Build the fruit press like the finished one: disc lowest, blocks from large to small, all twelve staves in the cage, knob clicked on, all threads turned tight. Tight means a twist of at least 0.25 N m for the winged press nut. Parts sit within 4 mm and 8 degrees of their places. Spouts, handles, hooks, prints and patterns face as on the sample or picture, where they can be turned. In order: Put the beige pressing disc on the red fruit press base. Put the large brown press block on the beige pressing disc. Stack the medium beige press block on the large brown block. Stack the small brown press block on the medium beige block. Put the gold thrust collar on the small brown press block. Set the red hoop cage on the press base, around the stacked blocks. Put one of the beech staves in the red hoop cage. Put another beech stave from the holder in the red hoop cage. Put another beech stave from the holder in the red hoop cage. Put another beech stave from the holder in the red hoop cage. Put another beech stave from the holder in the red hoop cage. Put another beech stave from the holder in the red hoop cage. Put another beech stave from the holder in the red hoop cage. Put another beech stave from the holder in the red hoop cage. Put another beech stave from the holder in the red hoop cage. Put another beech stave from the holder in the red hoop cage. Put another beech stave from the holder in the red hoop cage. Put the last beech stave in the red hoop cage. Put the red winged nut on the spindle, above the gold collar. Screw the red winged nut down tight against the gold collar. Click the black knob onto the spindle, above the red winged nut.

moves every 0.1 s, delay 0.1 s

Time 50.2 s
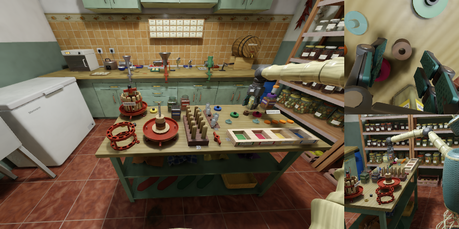C532 R642603435500600500463500593056e637522317 E491533

hold
R499499500
hold
hold
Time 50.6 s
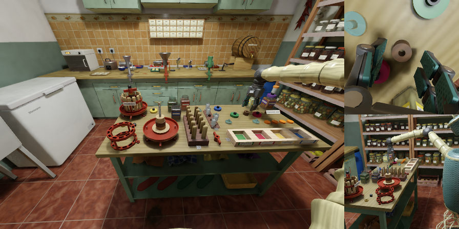C532 R642604436500600500463500593056e638522317 E491533

hold
R500498500
hold
hold
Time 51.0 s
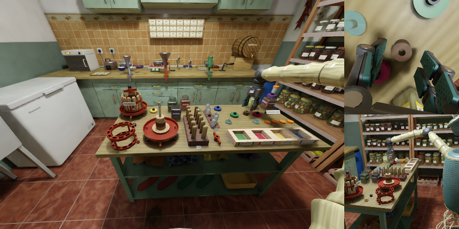C532 R642604436500600500463500593056e638522318 E491533

R499499499
hold
R499501499e502503499
R499512500e503507501
R499523500e503509503
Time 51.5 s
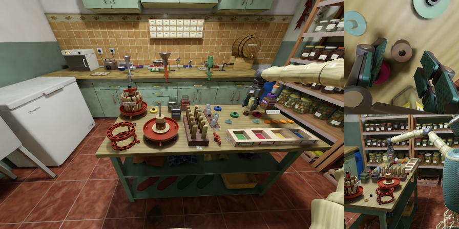C532 R642604436500600500463500593056e638522317 E491533

R499524500e502508504
R499518500e502507503
R499510500
R499504500500500500468
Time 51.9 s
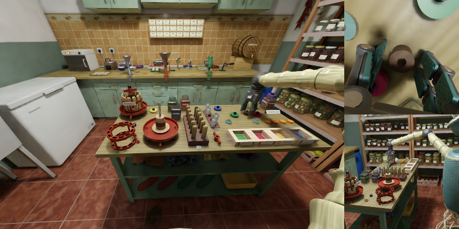C532 R642614436500600500463500593056e639526319 E491533

R499501499
R499500499
hold
hold
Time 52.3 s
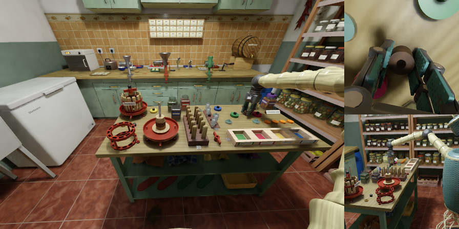C532 R642615436500600500463500593035e639527319 E491533

R497491499
R492482497
R477477492
R462478487e497481488
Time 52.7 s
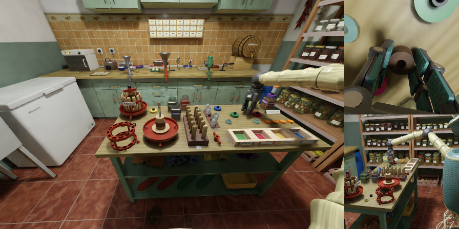C532 R639610435500600500463500593035e639525318 E491533

R454479484e496480487
R452481482e495479488
R453482482e493479489
R453483483e492480491
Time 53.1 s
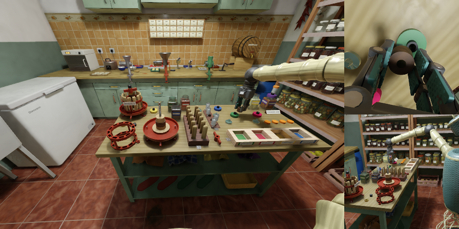C532 R620602428500600501463500593035e637515313 E491533

R451483483e490481492
R451481483e488481493
R451481483e487481494
R451482483e486481496
